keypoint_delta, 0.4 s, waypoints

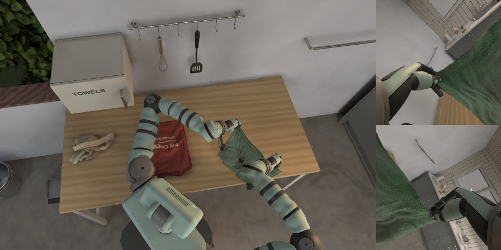R 375 1066 362, 39 92 -2, 76 -31 57, 0, tips 13 33 105, 19 44 106, 4 32 101. L 214 1078 541, 25 95 18, -77 31 -56, 0, tips 18 -58 97, 17 -67 105, 5 -27 98. Base. Camera 2335, 0 89 46, 100 0 0

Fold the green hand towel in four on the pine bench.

R464498523494501489497501485t505537477i494472484m500496497 L489501538500502492503502487t499483487i500519496 B500500500
